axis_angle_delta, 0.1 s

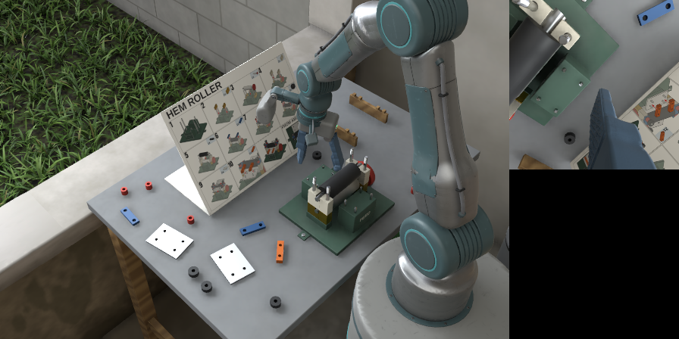R 464 -48 167, 9 5 -99, 85 52 10, 76. Base. Camera -291 669 1189, 56 -42 -72, -62 -78 -3

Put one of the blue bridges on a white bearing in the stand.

position: 2.8 5.8 -1.7; rotation: 0.04 -0.02 1.00 22.1; gripper: 7.8
base: 0.0 0.0 0.0
